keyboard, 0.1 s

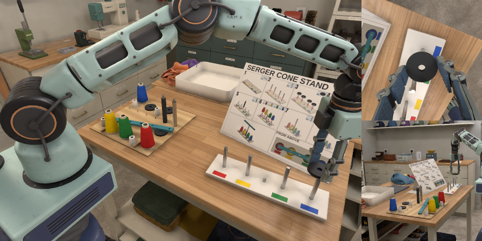R 359 455 470, -1 100 0, 2 0 -100, 56. Base. Camera 597, -1 54 84, 100 3 0

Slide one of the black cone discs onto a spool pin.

> d1 f1 x13
